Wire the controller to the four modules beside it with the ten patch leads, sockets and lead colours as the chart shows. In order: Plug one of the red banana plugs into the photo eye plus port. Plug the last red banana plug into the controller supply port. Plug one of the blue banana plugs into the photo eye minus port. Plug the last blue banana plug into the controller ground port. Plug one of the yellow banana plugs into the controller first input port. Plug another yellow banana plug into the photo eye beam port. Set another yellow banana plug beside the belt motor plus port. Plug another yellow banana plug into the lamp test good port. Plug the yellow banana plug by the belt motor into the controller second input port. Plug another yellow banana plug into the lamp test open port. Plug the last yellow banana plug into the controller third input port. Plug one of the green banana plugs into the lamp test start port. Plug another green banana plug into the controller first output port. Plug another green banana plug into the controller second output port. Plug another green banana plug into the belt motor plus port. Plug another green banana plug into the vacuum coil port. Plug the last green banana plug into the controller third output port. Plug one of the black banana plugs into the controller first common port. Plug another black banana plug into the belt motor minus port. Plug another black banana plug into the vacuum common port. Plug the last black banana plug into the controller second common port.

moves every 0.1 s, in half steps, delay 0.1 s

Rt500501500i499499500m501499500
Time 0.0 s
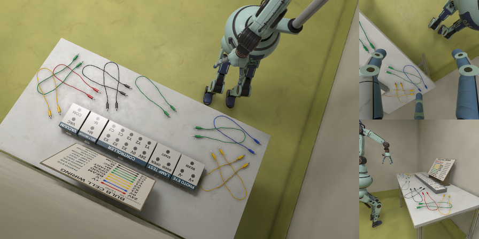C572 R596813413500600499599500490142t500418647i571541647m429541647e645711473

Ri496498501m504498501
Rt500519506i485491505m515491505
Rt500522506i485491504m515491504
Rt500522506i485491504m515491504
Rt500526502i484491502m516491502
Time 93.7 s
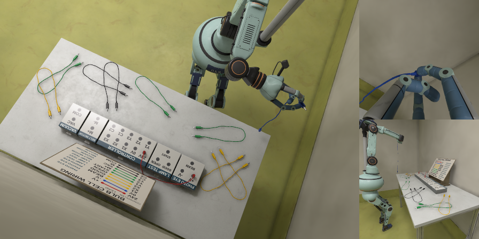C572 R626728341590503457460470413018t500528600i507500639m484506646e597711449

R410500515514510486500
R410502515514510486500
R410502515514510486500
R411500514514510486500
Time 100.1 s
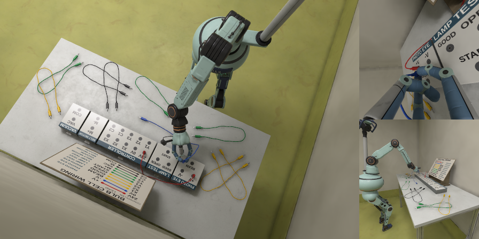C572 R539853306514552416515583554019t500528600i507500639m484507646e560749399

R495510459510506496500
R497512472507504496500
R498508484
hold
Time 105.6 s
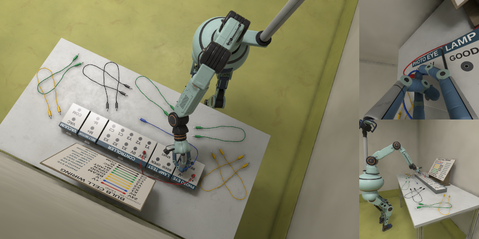C572 R540856298514548413493588547015t500528602i508503646m491503647e561756394

Ri484497492
Ri484498492
hold
hold
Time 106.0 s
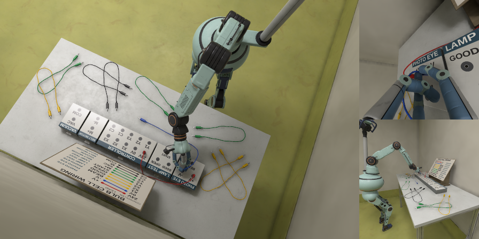C572 R540855298514548413493588547015t500528599i507504646m490503647e561756394

R500508500
R500518500
R500524500
R500526500500500500500
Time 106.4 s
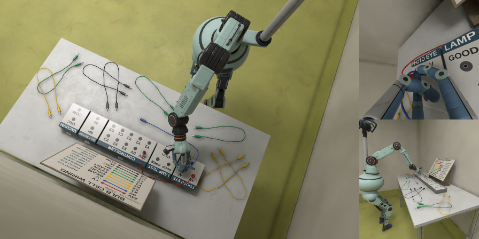C572 R540857298514547413493588547014t500527599i506498644m489498646e560757393

R501528501i496507499
R501528501t500500499i496511500
R501524501i498512501
R501518501i497511502
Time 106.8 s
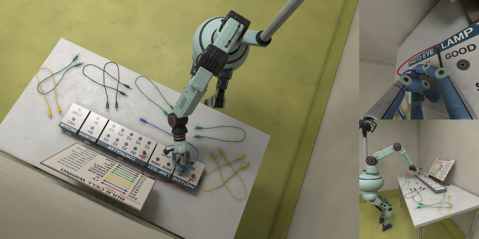C572 R540860298514547413492588546016t500527599i508495643m490495645e559759393

R500516503t500500501
Ri496510503
hold
hold
R500492497
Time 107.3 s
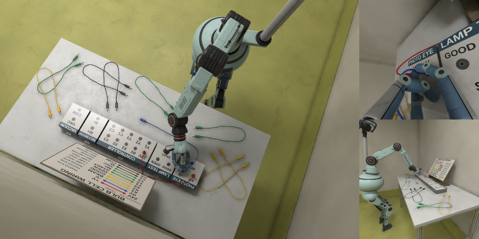C572 R540860298514546413492589546017t500528599i509495644m491494645e559760393

R501474496
R500478497
Rt500500499i490501495
Ri486496492
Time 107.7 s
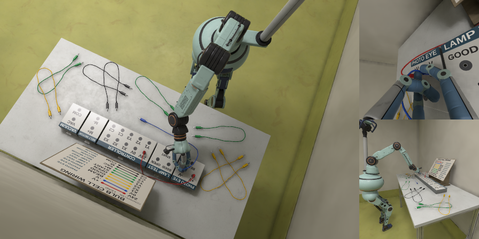C572 R540857298514547413493588547015t500527600i510506648m492501646e560757394

hold
Rt500500501i503505499m494504500
Ri505506499
Rt500500502m494505500
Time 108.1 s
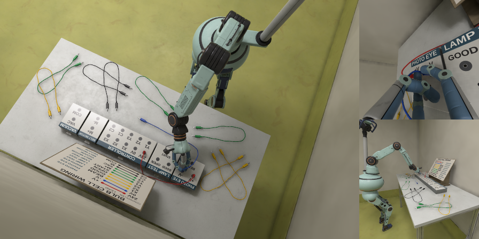C572 R540857298514547413493588547017t500528599i510508646m490502646e560757394

Ri508503500m494505499
Rt500501502i508502501m494505500
Rt500501501i506500501m494505501
Rt500500498m496504501
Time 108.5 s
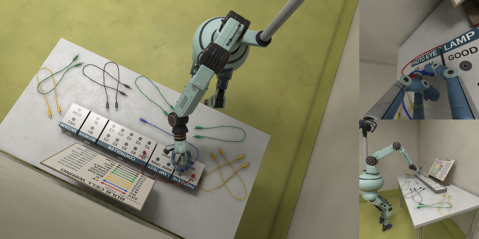C572 R540857298514547413493588547029t500528602i518512646m483508645e560757394

hold
hold
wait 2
R496484527501502499500t500500501
R491470555506504497500
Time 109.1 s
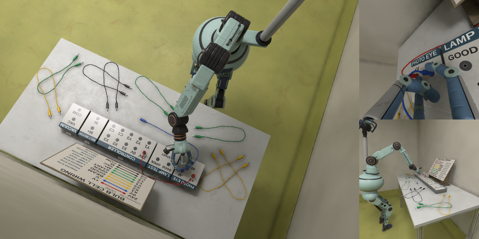C572 R540857299514548413493588547033t500528599i520511647m480511646e560757394

R487462571510498498500t500500502
R481464577516488501500t500500502
R470480571521480504500
R458496563524476507500
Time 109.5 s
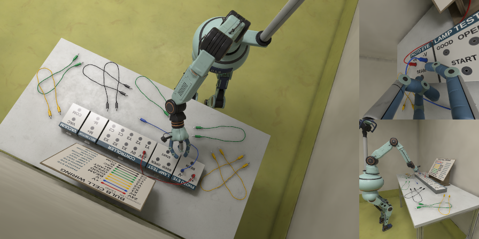C572 R537849314517555418490584554033t500528602i520511647m480511646e560746403

R454504553527474510500
R457508547528474511500
R461508543528476514500
R464508540528478517500
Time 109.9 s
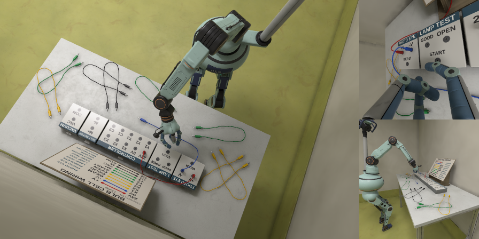C572 R527851326526571435473570566033t500528602i520511647m480511646e555743408

R466508534527480518500
R468508533526482519500
R471506530527484521500
R472506529527484521500
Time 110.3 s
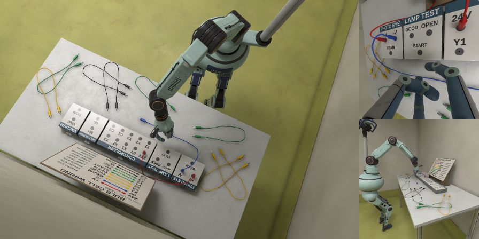C572 R520853335523586454455551573033t500528602i520511647m480511646e554743409

R472508529527484521500
R473508527529484522500
R475508529527486524500
R476508527527486524500
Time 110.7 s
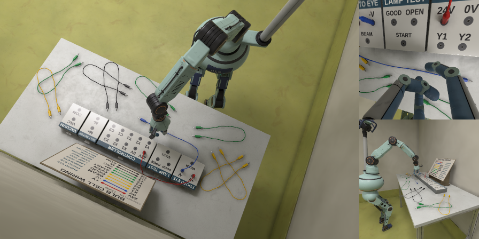C572 R514855342512596475439527575033t500528602i520511647m480511646e555744408

R476508527527486524500
R476510527526486525500
R475510529526486525500
R475510529526488525500
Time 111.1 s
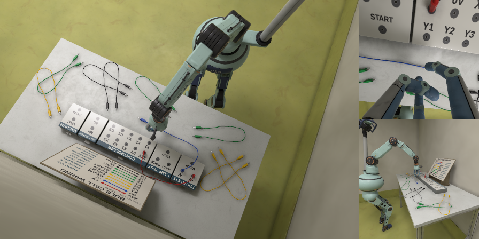C572 R507857349496600494430501571033t500528602i520511647m480511646e557745406

R476512530527488527500
R475514531526486528500
R474516533524486527500
R474516533524486524500
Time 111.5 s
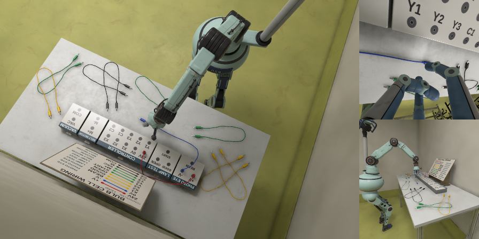C572 R501859356476596512426474562033t500528602i520511647m480511646e559746403

R474522533526484525500
R478530529524484524500
R489538517517488514500
R499542507510494504500
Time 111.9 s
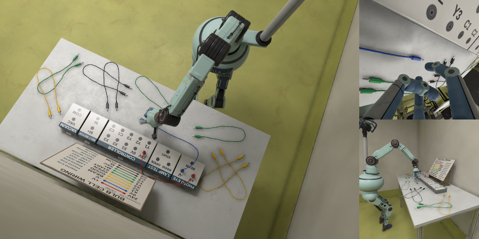C572 R495864363458588524426452547033t500528602i520511647m480511646e559750399

R501528501
hold
hold
R500500500
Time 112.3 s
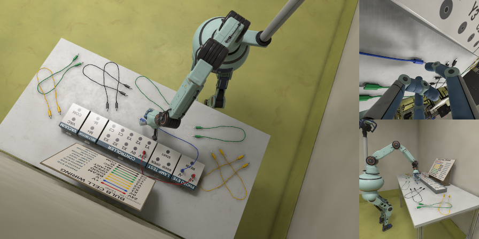C572 R495869363457587526426450544033t500528602i520511647m480511646e558754397

R500504500
R496524501500494500500
R494544503500490500500
R494546503
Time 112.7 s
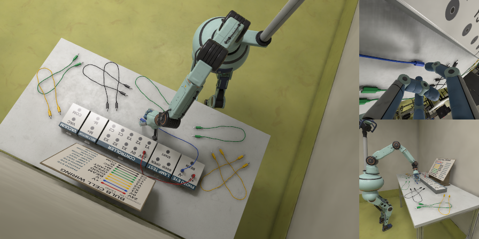C572 R494873363457587525424450542033t500528602i520511647m480511646e558755396

R496534501500498500500
R497518500
R500506500
hold
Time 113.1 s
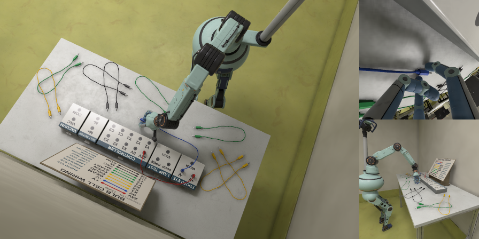C572 R493879363456587524424450541033t500528602i520511647m480511646e556760394

hold
Ri501501500m506497501
Rm513493494
Ri494496501m509495496
Ri487492494m503498500
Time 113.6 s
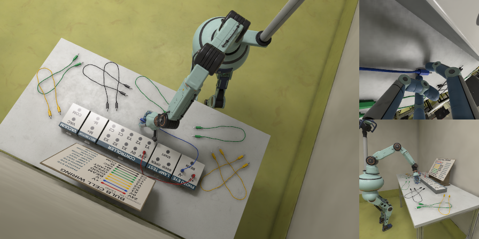C572 R493879364456587524424450541030t500528602i521512647m485509646e556760394

Ri502500500m510494495
Ri494496501m512493492
Ri487493493m512493492
Ri487492492m512494491
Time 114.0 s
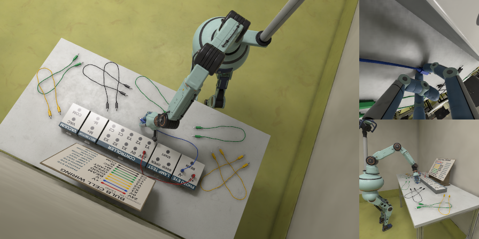C572 R493879364456586524424450541020t500528602i517510646m494503641e556760394

Rm514497491
Ri491495494m515500491
Ri491496495m514502492
Rm513502493
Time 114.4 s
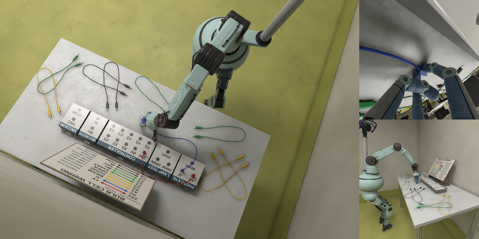C572 R493879364456587524424450541018t500528602i515507645m494497639e556760394

R499498499t500500497m512503494
R500486500i490494495
R500472500m511503495
R500458500
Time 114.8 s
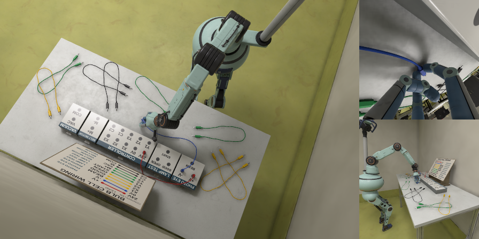C572 R493878364456587524424450541018t500528600i516508645m495497638e556759395

R499452499
R499450499
R500452500
R500470500
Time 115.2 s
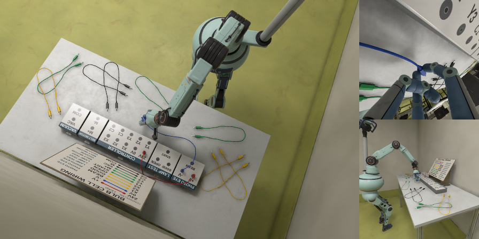C572 R493868363456587524424450541018t500528599i516508645m496497638e558753398

hold
hold
R500500500
R500502500
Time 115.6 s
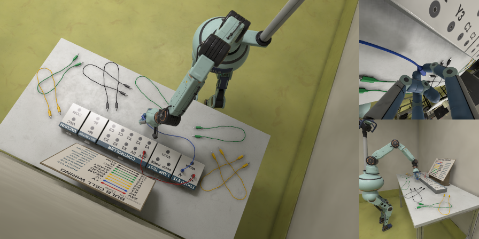C572 R493864363456587524424450541018t500528599i516508645m496497638e559751399

R500520500
R500544500
R500552500
R500548500
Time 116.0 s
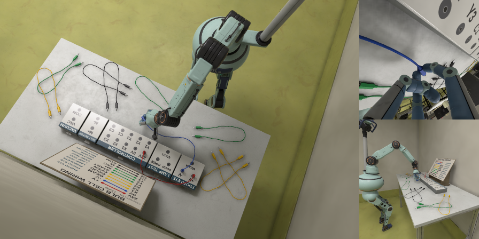C572 R493870364456587525424450541018t500528599i516508645m496496638e558753397

R500538500
R500528500
R501516501
hold
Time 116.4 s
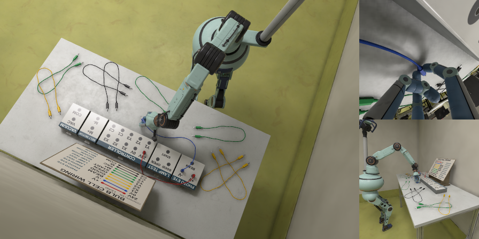C572 R493878364456587524424450541018t500528599i516508645m496496638e556759395

hold
R500500500
Ri503502499m493504505
Ri506504499m492504502
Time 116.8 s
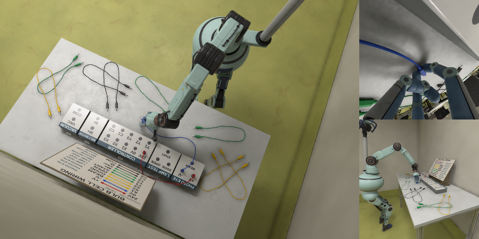C572 R493878364456587524424450541018t500528599i516508645m495497639e556759395

Rm494503500
Rt500500501i505503501m493505501
Rt500500502i501501502m490509505
Rt500500502i499500502m491510506
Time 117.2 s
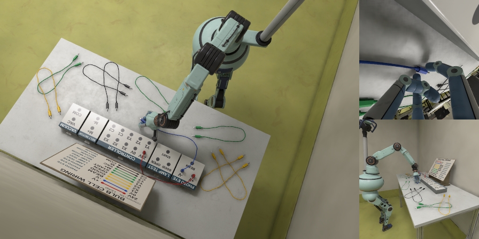C572 R493878364456587524424450541028t500528600i522512644m487502641e556759395

Rt500500502
Ri498500501m498504502
Ri499500501
Rt500500501
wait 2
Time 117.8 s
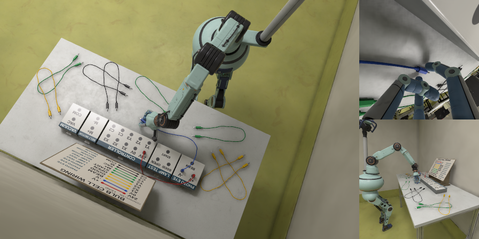C572 R493878364456587524424450541034t500528602i520512647m480511646e556759395

R500482500
R500464500
R500460500
R500470500
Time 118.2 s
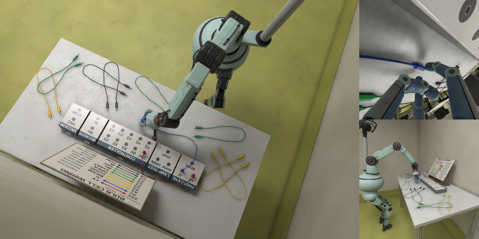C572 R493873364456587524424450541034t500528603i520512647m480511646e557755396

R499482499
hold
hold
hold
